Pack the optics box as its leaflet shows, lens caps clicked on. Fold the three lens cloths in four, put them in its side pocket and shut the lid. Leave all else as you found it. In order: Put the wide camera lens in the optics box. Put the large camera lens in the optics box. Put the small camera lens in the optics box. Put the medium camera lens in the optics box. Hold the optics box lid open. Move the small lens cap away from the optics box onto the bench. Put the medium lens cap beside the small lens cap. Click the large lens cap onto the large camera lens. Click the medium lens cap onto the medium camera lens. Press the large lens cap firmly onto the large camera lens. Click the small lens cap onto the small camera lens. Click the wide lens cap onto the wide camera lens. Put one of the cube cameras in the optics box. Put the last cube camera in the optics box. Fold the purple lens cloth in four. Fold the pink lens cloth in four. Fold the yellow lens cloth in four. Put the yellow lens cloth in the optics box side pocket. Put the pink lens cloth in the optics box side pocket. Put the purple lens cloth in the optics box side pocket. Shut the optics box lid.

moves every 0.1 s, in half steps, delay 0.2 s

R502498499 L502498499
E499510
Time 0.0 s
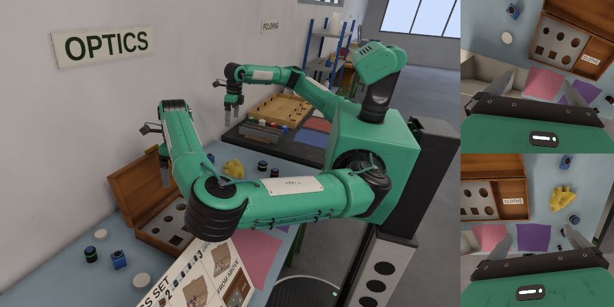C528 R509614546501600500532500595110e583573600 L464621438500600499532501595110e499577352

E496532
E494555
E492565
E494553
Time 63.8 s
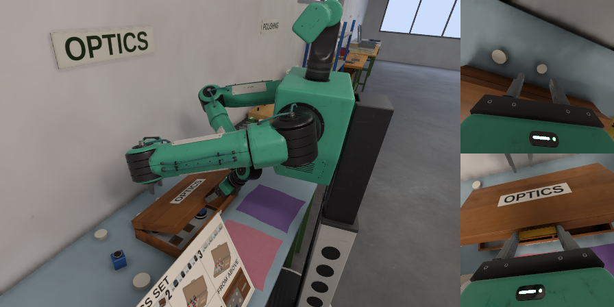C528 R493665477443576530546500589080e488585535 L429683503500600499532501595055e450595417

L505526509
hold
hold
hold
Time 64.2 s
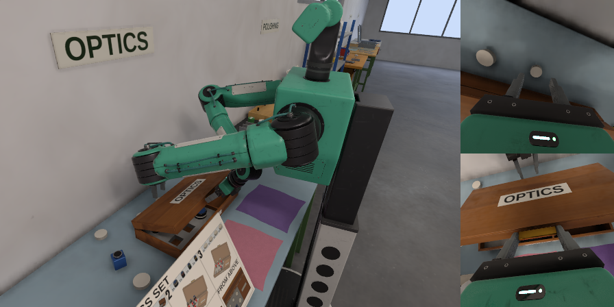C528 R493665477443576530546500589080e488585535 L431691506500600499532500595055e452600422

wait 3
L499526498
L495554498
L499546496
L500522500
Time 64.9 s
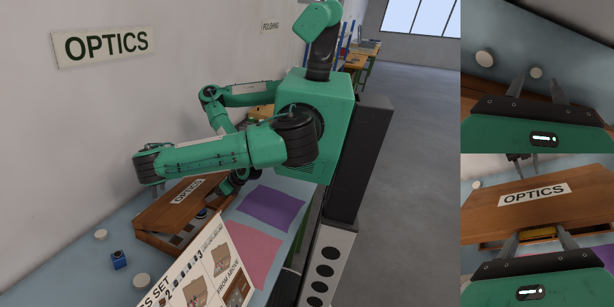C528 R493665477443576530546500589080e488585535 L430693505500600500532500595055e453601423

L503514501
L504512501
L504506499
L502500499
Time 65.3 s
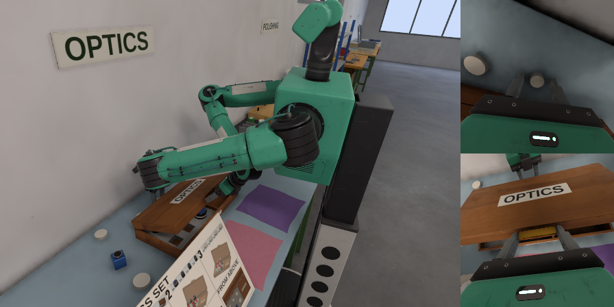C528 R493665477443576530546500589080e488585535 L429701505500600499532500595055e455605425

hold
L503496501500500500460
L503496501500500500460
L503498501500500500460
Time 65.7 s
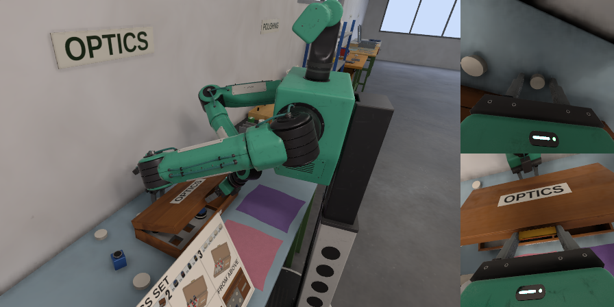C528 R493665477443576530546500589080e488585535 L430702505500600500532500595055e455606425

L503498501500500500468
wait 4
L504498499
hold
hold
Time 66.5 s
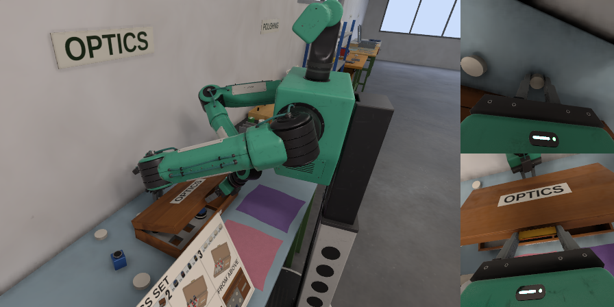C528 R493665477443576530546500589080e488585535 L429702505500600500532500595029e455606425

hold
L499474492
L493452479
L483446463
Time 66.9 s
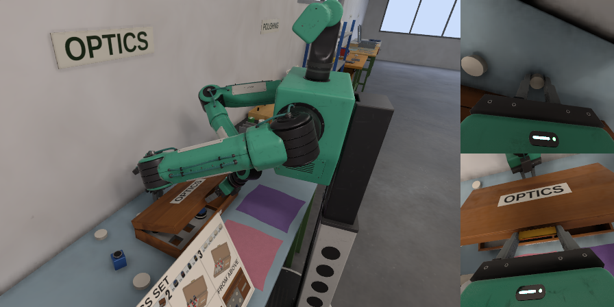C528 R493665477443576530546500589080e488585535 L430701505501600500532500595029e455606425

L478454448
L471466434500494500500
L466480425500490500500
L463490417500488500500
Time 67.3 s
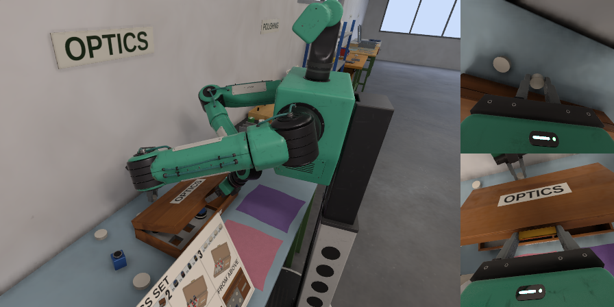C528 R493665477443576530546500589080e488585535 L425691495500600500531500595029e451599415

L463494416500488500500
L461498412500488500500
L464498413500486500500
L466498412498486501500
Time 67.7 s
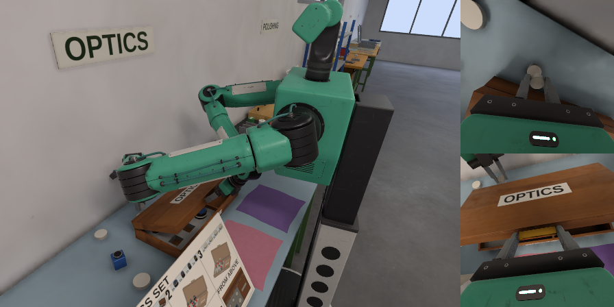C528 R493665477443576530546500589080e488585536 L416689476500600500522500597029e451596400

L464496413498488501500
L462496414500488500500
L462498414501488502500e507490458
L464498413499488503500
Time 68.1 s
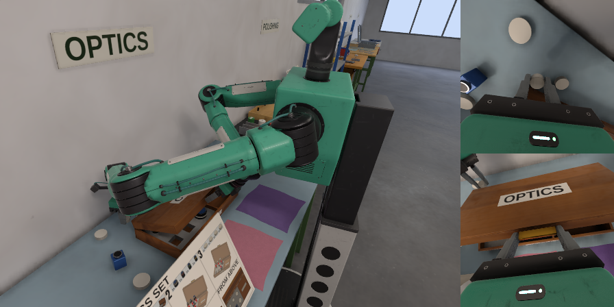C528 R493665477443576530546500589080e488585536 L408689457501600500512500599029e452595386

L465496415498488501500
L463496416500488500500
L462496414500486500500
L463496411500486500500
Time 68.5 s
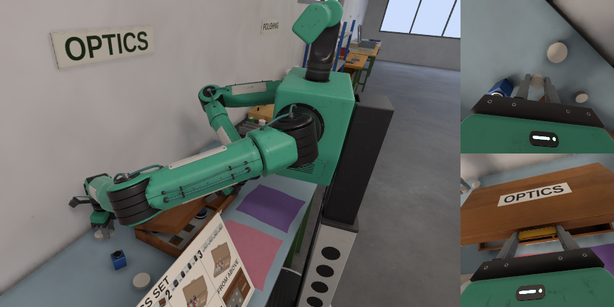C528 R493665477443576530546500589080e488586536 L399689437500600500503500600029e455592376

L465498415500488500500
L466504419499488503500
L469516422499488503500
L473532429
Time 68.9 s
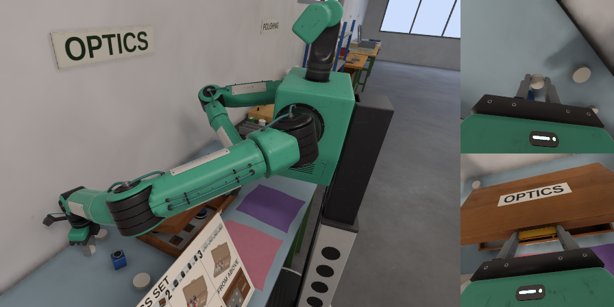C528 R493665477443576530546500589080e488585536 L390690418500600500493500600029e458592368

L480544441500498500500
L489540468
L499528490
L504512501
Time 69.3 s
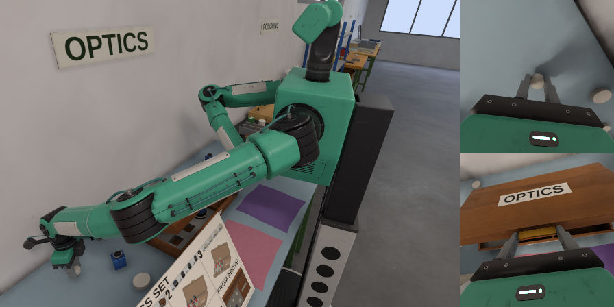C528 R493665477443576530546500589080e488585536 L385698403501600500489500599029e459597368

hold
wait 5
L503494503
hold
L503494501
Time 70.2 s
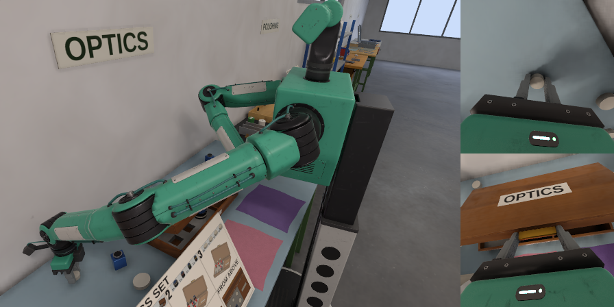C528 R493665477443576530546500589080e488585536 L385701402500600500489500599029e459599370

hold
L503496501
hold
L503500501
L504502501
hold
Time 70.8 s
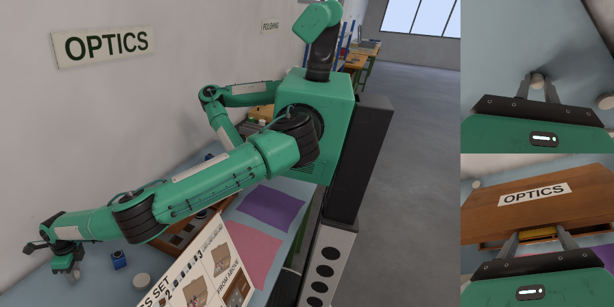C528 R493665477443576530546500589080e488585536 L384701403500600500489500599029e459599370

L503498501500500500531
L503496501
hold
hold
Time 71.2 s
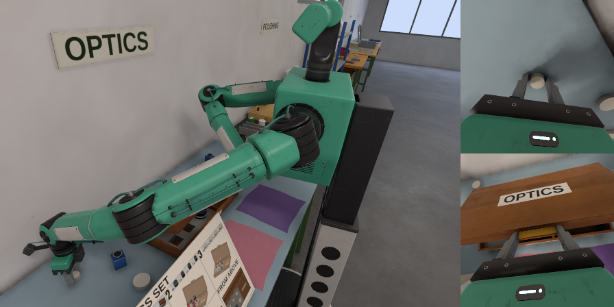C528 R493665477443576530546500589080e488585536 L384701403500600500489500599050e459600370

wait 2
L508470510
L515444525
L521442542
L528456558
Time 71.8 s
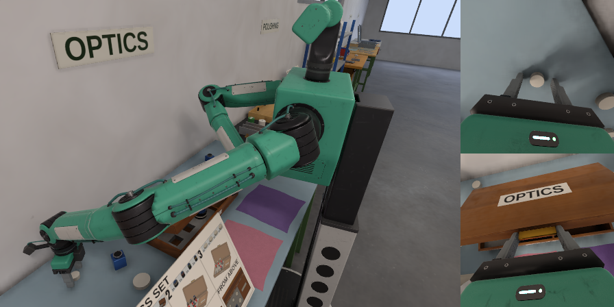C528 R493665477443576530546500589080e488585536 L385699404500600500489500599060e459598369

L536472574500506500500
L542484585500512500500e487490524
L543492589500516500500
L544496593500516500500
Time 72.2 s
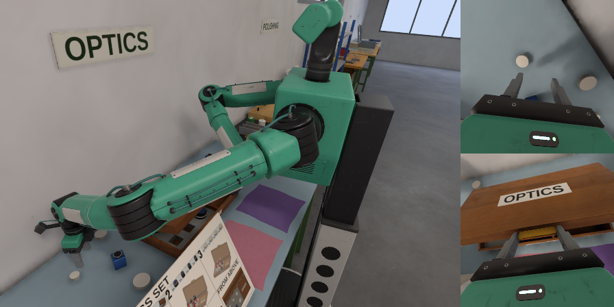C528 R493665477443576530546500589080e488585536 L390690416500600500491500600060e459593367

L544496591500514500500
L544496591500514500500
L546498590500516500500
L546498592500516500500
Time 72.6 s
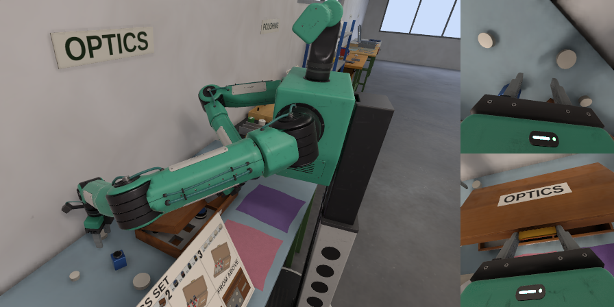C528 R493665477443576530546500589080e488585536 L399689435500600500502500600060e456592374

L543498589500514500500
L546498590500514500500
L542502585500516500500
L537506578500514500500
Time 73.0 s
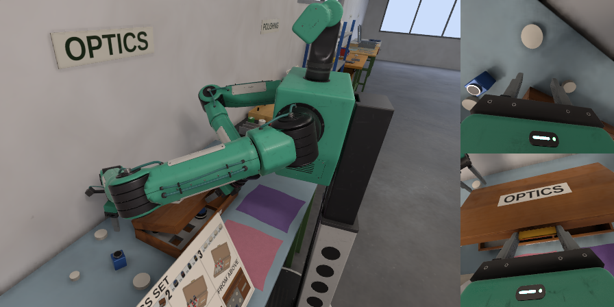C528 R493665477443576530546500589080e488585536 L408689456500600500514500599060e453594384

L532514569500508500500
L525518555
L515512531
L506502511
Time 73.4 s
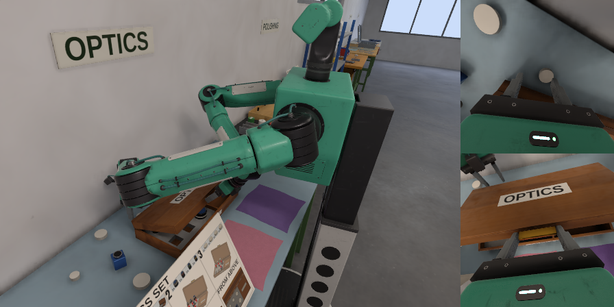C528 R493665477443576530546500589080e488585536 L415692473500600500523500597060e451597396

hold
hold
hold
hold
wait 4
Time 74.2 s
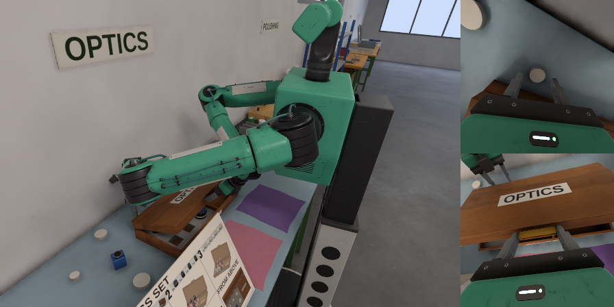C528 R493665477443576530546500589080e488585536 L417693477500600500523500597060e451598400

hold
L504520501
L504538501
L504538501
L502524499
L504514501
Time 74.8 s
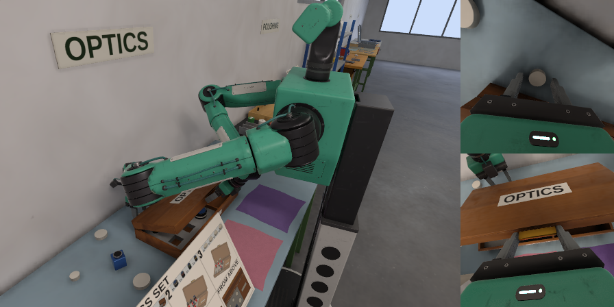C528 R493665477443576530546500589080e488586536 L417699477500600500523500597060e452601401

hold
hold
L503496501500500500460
L503496501500500500460
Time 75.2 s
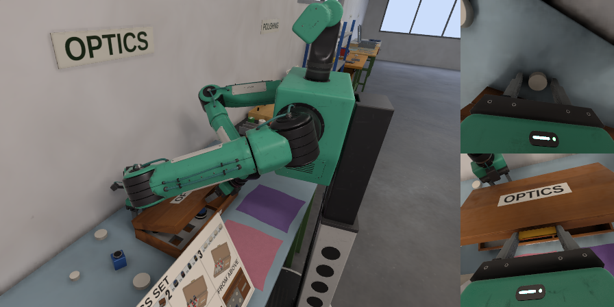C528 R493665477443576530546500589080e488585536 L417702477500600500523500597060e453603402

L503496501500500500460
L503498501500500500490
L503498501500500500490
L503498501500500500490
hold
